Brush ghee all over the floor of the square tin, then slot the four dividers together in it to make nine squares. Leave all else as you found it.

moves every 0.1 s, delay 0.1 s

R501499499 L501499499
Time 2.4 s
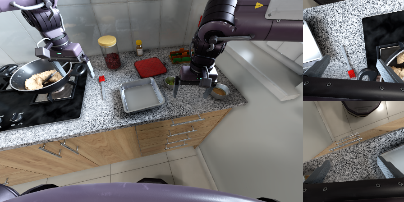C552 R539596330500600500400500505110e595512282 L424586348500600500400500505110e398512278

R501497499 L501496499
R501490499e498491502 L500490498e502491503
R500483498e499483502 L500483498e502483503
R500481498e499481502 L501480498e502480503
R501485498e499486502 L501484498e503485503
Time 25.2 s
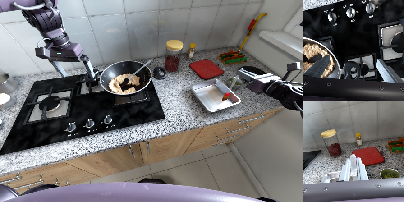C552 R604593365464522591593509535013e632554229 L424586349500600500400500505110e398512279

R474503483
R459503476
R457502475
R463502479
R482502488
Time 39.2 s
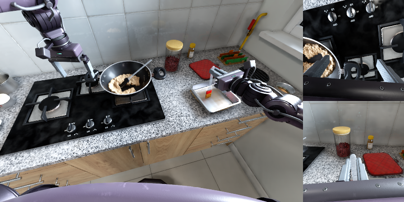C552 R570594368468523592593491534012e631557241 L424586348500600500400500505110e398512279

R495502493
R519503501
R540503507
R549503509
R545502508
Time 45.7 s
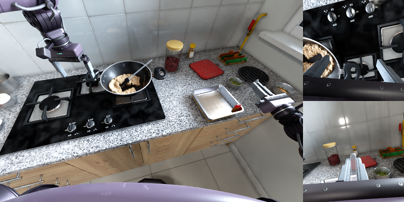C552 R611593347473496596596510528013e632548222 L424587349500600500400500505110e398512280

R496502497
R486502494
R478501492
R475501491
R483501494499500501500
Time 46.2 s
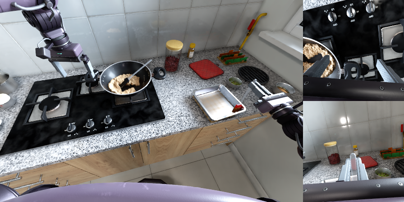C552 R607593346472496596596508528012e631547222 L424586349500600500400500505110e397512279

hold
hold
hold
R497490498500500499500
R494479498500500498500
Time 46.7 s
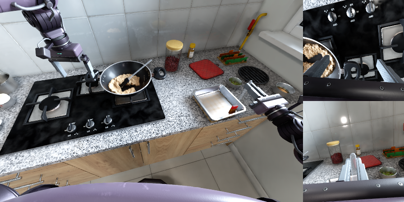C552 R603593345472497596596508528012e631546221 L424586349500600500400500505110e398512279

R492465499500500497500
R490460500498502498500
R488469503493504503500
R488483508488505509500
R489496511485506514500
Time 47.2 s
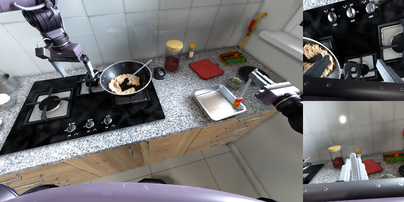C552 R599578346475502597596509525012e629540213 L424586349500600500400500505110e398512279

R489504511483507518500
R488508508483507519500
R487509506484506518500
R486509505485506517500
R486510506485507515500
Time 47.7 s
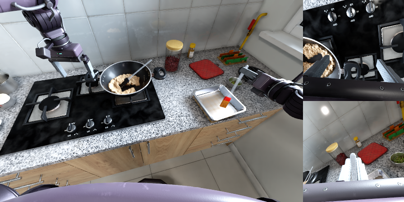C552 R592581352482527595588547503012e630543217 L424587349500600500400500505110e398512279

R487510506486508513500
R488509506487508512500
R489509505487508512500
R491508504488509511500
R492507504489509510500
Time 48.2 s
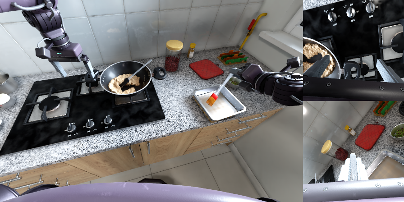C552 R586586355486545588574564479012e632549226 L424587349500600500400500505110e398512279

R492507503489509509500
R493506502490509509500
R494505502490509509500
R494505501491510509500
R493506501491510509500
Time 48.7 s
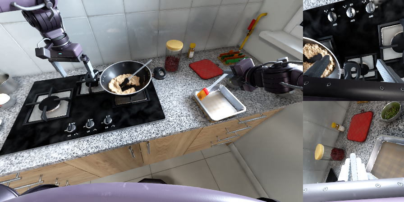C552 R582589357492560580556569454012e631555240 L424587348500600500400500505110e398512279

R492506501491511509500
R492506500492512508500
R492506500492512508500e492502527
R491506500492513508500e490502529
R490506500491514508500e486502533
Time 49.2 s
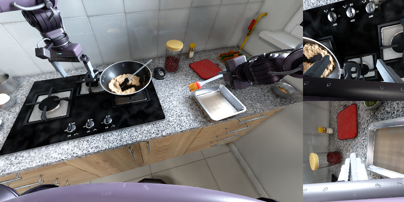C552 R578593358497571570532567433012e628559254 L424587348500600500400500505110e398512279

R489507500490515508500e486497533
R489507501490517508500e484489533
R487507501489518507500e482478534
R486507500487518507500e480464531 Le503500504
R485507499487520507500e477459529
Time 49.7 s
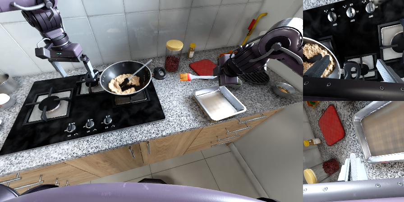C552 R572598359504583555500555417012e620554271 L424586348500600500400500505110e397511278

R485507498487522507500e473460527
R485508497487523507500e470465525
R484508496488524506500e467470524
R482508495488525504500e462473524
R479508495488526503500e456477525
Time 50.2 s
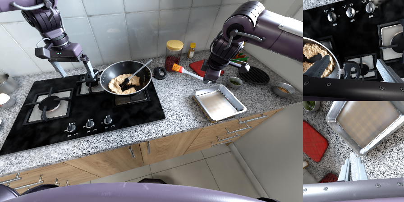C552 R564602359511595530458531415012e606533285 L424586348500600500400500505110e398512278

R477507496487526502500e451482524
R476507498486525502500e444486524
R476509500486525501500e437492523
R475514503486524502500e432505522
R474521506487522503500e429520520
